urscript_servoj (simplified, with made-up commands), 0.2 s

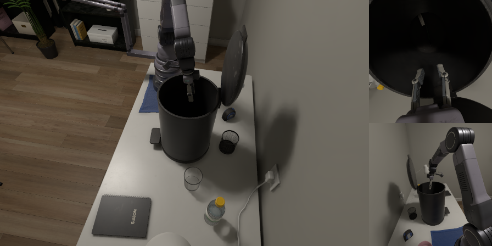R joints -19 23 97 11 57 104, 405 176 349, 0 18 -98, -100 1 0, 31. Camera 996 218 937, -60 -6 -79, -15 99 4
servoj([-0.3362, 0.4053, 1.6882, 0.1986, 0.9959, 1.8164])
rq_move(169)

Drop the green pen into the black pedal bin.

servoj([-0.3210, 0.3703, 1.6242, 0.1883, 1.0949, 1.8230])
rq_move(64)
